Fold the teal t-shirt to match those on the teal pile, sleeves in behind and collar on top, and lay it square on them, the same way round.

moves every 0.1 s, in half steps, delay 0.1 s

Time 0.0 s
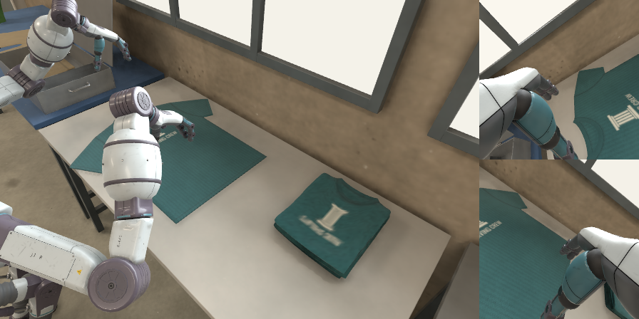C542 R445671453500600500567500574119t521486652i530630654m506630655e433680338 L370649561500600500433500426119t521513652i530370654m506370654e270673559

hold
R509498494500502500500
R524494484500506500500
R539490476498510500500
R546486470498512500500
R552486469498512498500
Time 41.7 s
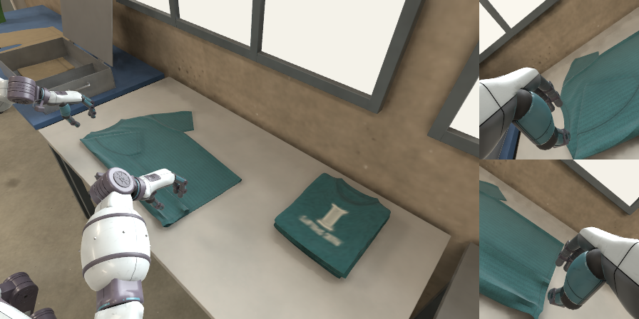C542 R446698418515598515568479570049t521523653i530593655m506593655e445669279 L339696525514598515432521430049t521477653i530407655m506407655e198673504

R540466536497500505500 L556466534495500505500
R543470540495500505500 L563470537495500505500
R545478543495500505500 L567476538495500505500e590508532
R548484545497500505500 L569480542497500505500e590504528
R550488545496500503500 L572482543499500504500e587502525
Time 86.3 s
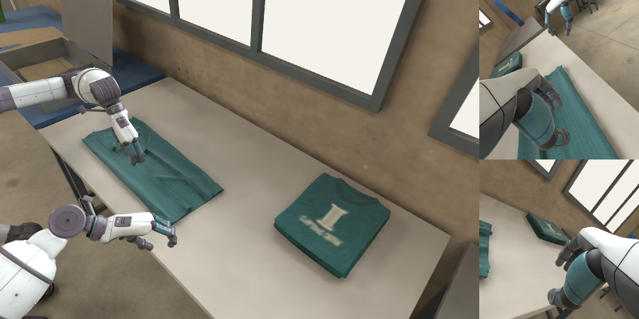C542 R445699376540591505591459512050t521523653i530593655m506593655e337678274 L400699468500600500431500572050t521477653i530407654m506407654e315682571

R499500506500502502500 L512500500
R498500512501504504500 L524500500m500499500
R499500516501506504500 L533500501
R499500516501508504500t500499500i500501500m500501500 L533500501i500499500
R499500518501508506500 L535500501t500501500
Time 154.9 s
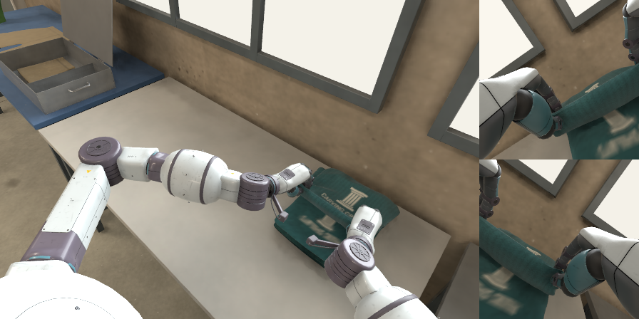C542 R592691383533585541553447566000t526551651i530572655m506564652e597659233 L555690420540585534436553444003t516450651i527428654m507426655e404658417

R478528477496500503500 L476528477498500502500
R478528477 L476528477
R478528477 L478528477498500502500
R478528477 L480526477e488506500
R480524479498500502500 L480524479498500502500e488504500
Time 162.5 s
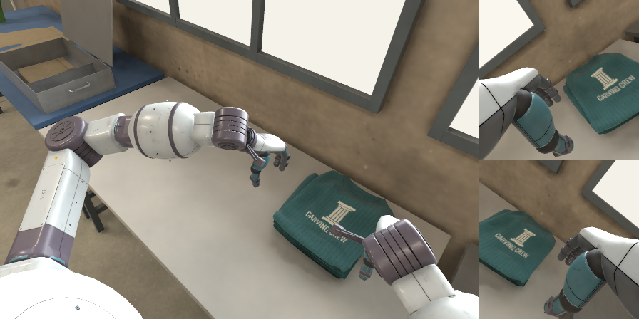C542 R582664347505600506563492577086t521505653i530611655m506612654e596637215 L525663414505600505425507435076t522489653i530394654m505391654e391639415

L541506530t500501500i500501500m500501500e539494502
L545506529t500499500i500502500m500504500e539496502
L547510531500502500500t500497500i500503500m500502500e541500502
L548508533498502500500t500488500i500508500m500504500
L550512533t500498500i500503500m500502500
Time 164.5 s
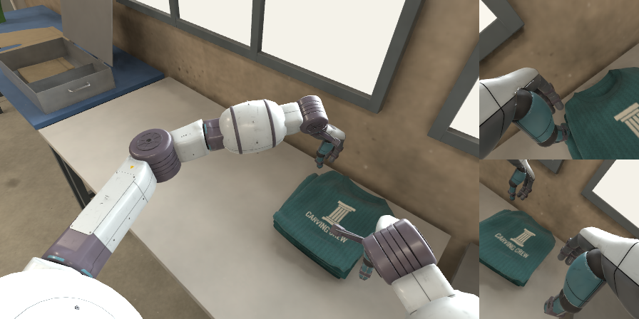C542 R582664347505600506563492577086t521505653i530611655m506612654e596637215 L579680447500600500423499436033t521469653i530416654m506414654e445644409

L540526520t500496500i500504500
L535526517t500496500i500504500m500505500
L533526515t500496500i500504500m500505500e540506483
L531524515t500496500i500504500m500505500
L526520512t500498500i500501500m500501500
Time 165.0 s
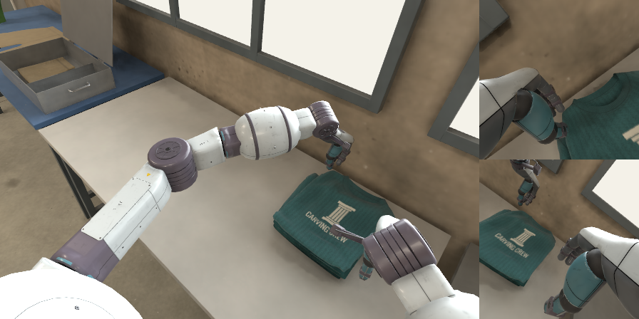C542 R582664347505600506563492577086t521505653i530611655m506612654e596637215 L589687452500600500423500436021t522463653i529422654m506422654e457647404

L522518511t501490497i500507498m500503499
L513510508t500499500i500501500m500501500
L505504503500500500500t500496499i500502499
L500500500t501489497i500507498m500504499
Lt499502501i500499501m500500501
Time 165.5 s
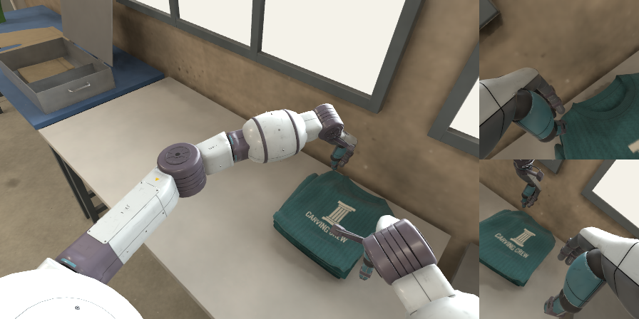C542 R582664347505600506563492577086t521505653i530611655m506612654e596637215 L592690454500600500423500436012t522458652i529426654m506424654e464649401

Lt500499500i500500501m500501500
L502506502t499508503i500494502m500498501
L505512503i500498500
L507518503i500498500
L509520503t500501500
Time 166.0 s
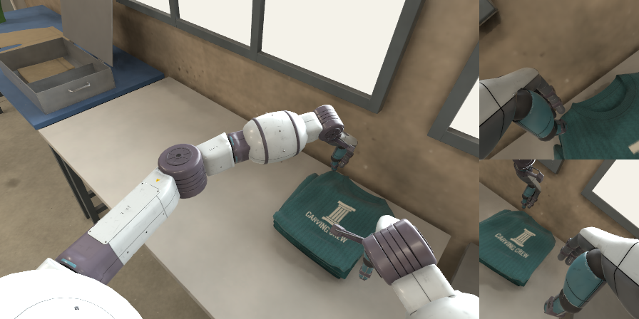C542 R582664347505600506563492577086t521505653i530611655m506612654e596637215 L593692454500600500423500436014t521459654i530425654m506425655e464649400

L509522503
L509522503t500499500m500501500
L507524503i500501500
L506526501
L504528501
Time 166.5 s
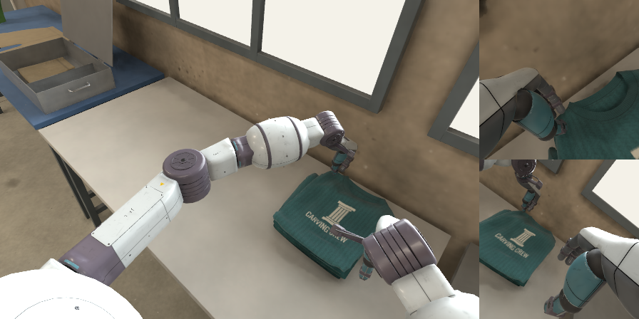C542 R582664347505600506563492577086t521505653i530611655m506612654e596637215 L595698455500600500423500436013t521459654i530425654m506425655e467653399

L502528502
L500528502
L500526500e496506503
L500524500
L500520500
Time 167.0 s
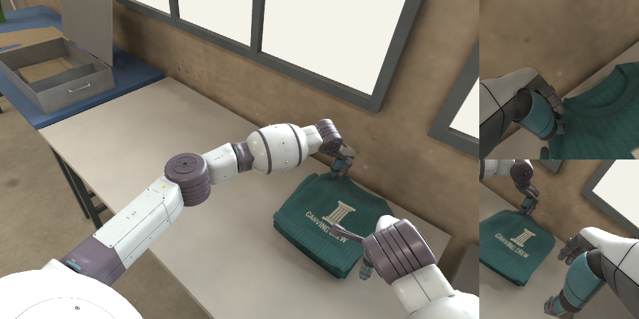C542 R582664347505600506563492577086t521505653i530611655m506612654e596637215 L596706455500600500423500436013t521459654i529426654m506425655e467656399

L500518500
L498516500
L500518500
Lt500501500
L500516502
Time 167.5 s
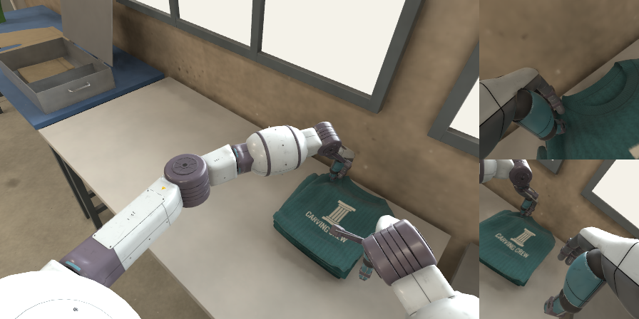C542 R582664347505600507563492577086t521505653i530611655m506612654e596637215 L595707455500600500423500436012t521458653i529426654m506426655e467657399

Lt501501500
hold
L500512502
L500508502t501502500m500499500
L500506502
L500502502
hold
L498504502
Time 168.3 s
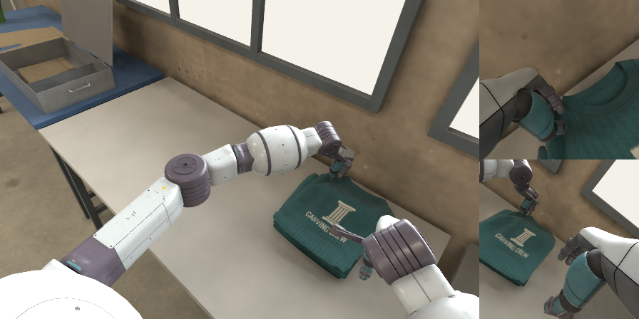C542 R582664347505600506563492577086t521505653i530611655m506612654e596638215 L595707455500600500423500436013t522459653i530426654m506425654e467657399

L497504505t500495499i500503499m500502499
L495502505t501489497i500506498m500504498
L495502505t500486496i500508497m500505498
L495502505t500490497i500506498
L495502505t500496499i500502500
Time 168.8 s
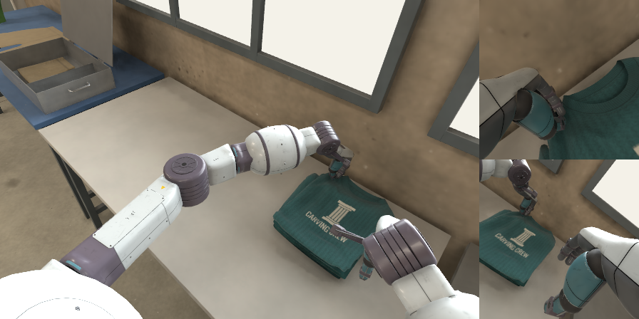C542 R582664347505600506563492577086t521505653i530611655m506612654e596638215 L594707456500600500423500436000t523449650i530432652m506429653e466657400

L495500505t500500501
L495500507t500502501i500499501m500499501
L493500507t499504501
L493500507t499504501i500499501
L493500507t499504501i500499501m500500501
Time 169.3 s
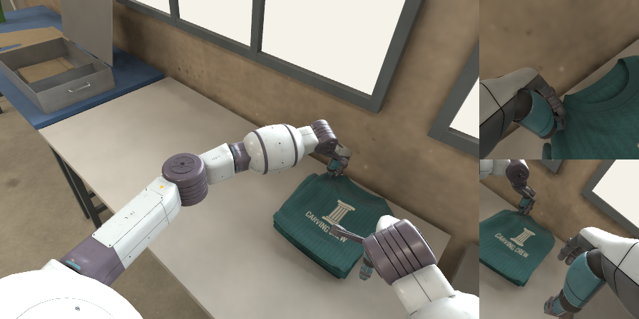C542 R582664347505600506563492577086t521505653i530611655m506612654e596638215 L593707458500600500423500436000t522450651i530431653m506429653e465657400

L493502505t499504502i500498501
L493502505
L495502505
L497502505
L497502505
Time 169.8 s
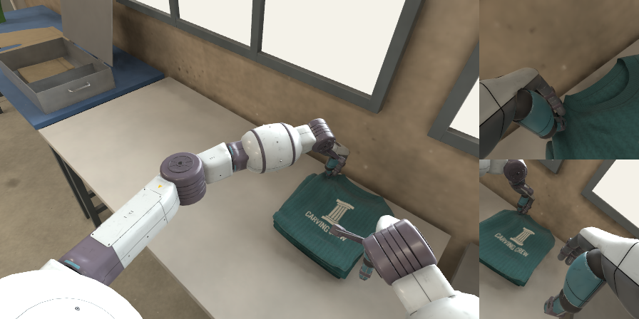C542 R582664347505600507563492577086t521505653i530611655m506612654e596638215 L591707459500600500423500436004t522453653i530429654m506429654e464658401

L497502505
hold
hold
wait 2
R509502507 L500500500t499502500
R516506514498502500500 L498496500i500499500m500499500
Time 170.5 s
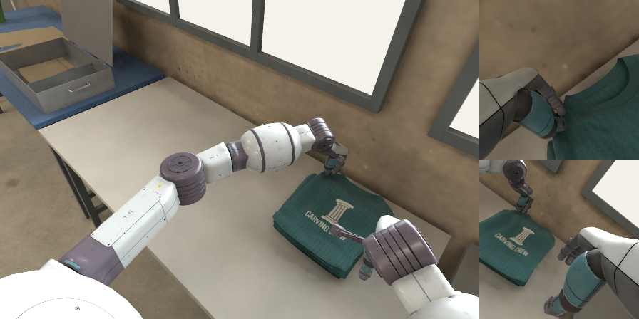C542 R582664347505600506563492577086t521505653i530611655m506612654e596638215 L591707459500600500423500436004t522454653i530429654m506429654e464658401

R521508519 L500490502t499506500i500495500m500495500
R524508521498502500500 L500482502t499503500i500498500m500497500
R526508522500502500500 L500474498t499506500i500495500m500495500
R526510522500504500500 L498470498t500503500i500498500m500498500
R528512524 L494474499t500505500i500495500m500495500e492480503
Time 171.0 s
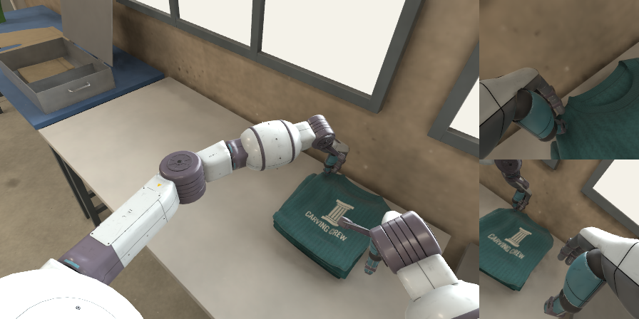C542 R588666352504600505565493576086t521505653i530611655m506612654e596638219 L591704460500600500423500436012t521458653i530426654m506425654e463656401

R530514526498504500500 L488480502500498500500t500502500i500498500m500498500
R531516527498504502500 L484484503500496500500t500505500i500495500m500495500
R531516529 L482486503500496500500t500502500i500498500m500498500
R535518529500502500500e500500522 L482482501500496500500t500505500i500495500m500495500
R535518529498504500500 L482480499500494500500t500502500i500498500m500498500
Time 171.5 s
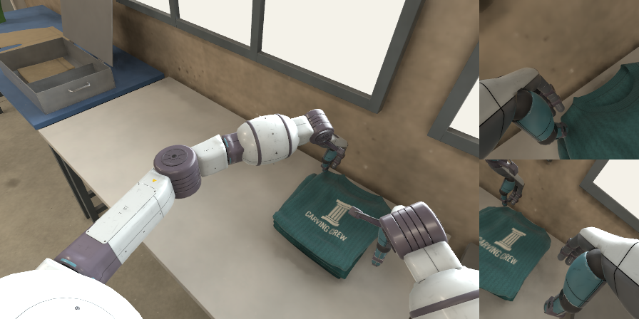C542 R596670358503600504567496574086t521505653i530611655m506612654e597640225 L588698460500600500424500435024t521464653i530420654m506420654e460653403

R535518529 L480480499500494500500t500505500i500495500m500495500
R535522531500504502500 L476484502500494500500t500502500i500498500m500498500
R534524533500504502500 L474488500498494500500t500505500i500495500m500495500
R534524533498504500500 L473492498498494502500t500502500i500498500m500498500
R534524533498504500500 L471496497500494502500t500505500i500495500m500495500
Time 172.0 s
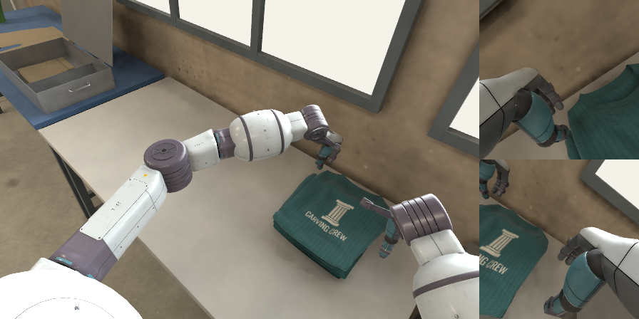C542 R605675366501600502570498572086t521505653i530611655m506612654e596641233 L582694460501600500428501431033t521469653i530415654m506415654e453650406

R534526535498504500500 L469498495500494500500t500502500i500498500m500498500
R536528533500504500500 L465502496t500505500i500495500m500495500
R532526533500504500500 L463504494498496500500t500502500i500498500m500498500
R534526533500504500500 L460506490498494500500t500505500i500495500m500496500
R532528535500504500500 L460506488500494500500t501502500i500498500m500499500e458494515
